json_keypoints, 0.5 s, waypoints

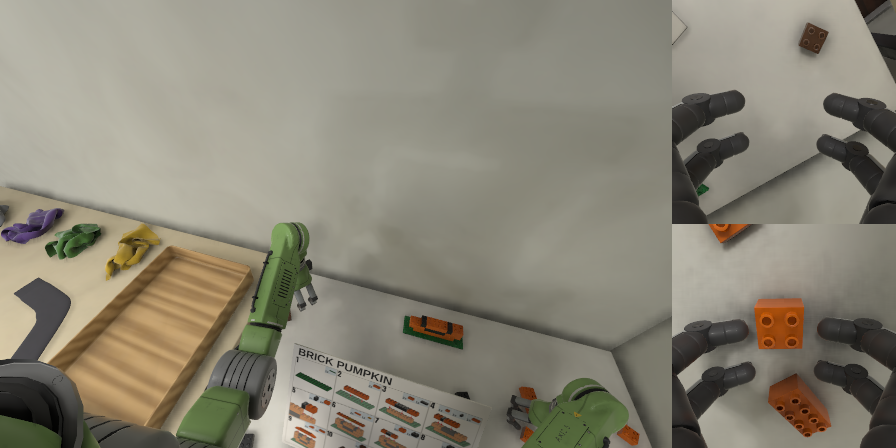R 312 -480 749, 0 0 -100, 54 84 0, 46, tips 18 -31 131, 18 31 130, -18 31 130, -18 -31 130. L 540 178 901, 0 0 -100, 77 64 0, 55, tips 18 35 135, 18 -36 135, -18 -35 135, -18 35 135. Base. Camera 115 10 1622, 72 9 -69, 13 -99 0
{"right": {"points": [312.2, -479.5, 868.8, 294.3, -507.7, 748.9, 329.7, -451.9, 748.7], "thumb": [18.4, -31.4, 130.5], "index": [18.4, 30.7, 130.4], "middle": [-18.4, 30.6, 130.4], "ring": [-18.4, -30.6, 130.3]}, "left": {"points": [540.5, 178.5, 1020.5, 568.6, 202.5, 900.4, 511.4, 154.5, 900.7], "thumb": [18.2, 35.1, 134.8], "index": [18.4, -35.6, 135.4], "middle": [-18.4, -35.5, 135.3], "ring": [-18.4, 34.7, 135.0]}, "base": [0.0, 0.0, 0.000]}

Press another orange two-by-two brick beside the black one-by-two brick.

{"right": {"points": [312.0, -480.0, 865.9, 298.7, -500.2, 746.0, 324.5, -460.3, 745.9], "thumb": [18.4, -28.0, 130.9], "index": [18.4, 22.3, 130.8], "middle": [-18.4, 15.1, 130.5], "ring": [-18.4, -15.1, 130.5]}, "left": {"points": [540.5, 178.6, 1020.6, 568.7, 202.6, 900.4, 511.4, 154.5, 900.7], "thumb": [18.2, 35.3, 134.4], "index": [18.4, -35.8, 135.7], "middle": [-18.4, -35.1, 135.5], "ring": [-18.4, 35.0, 135.1]}, "base": [-0.1, 0.1, 0.000]}
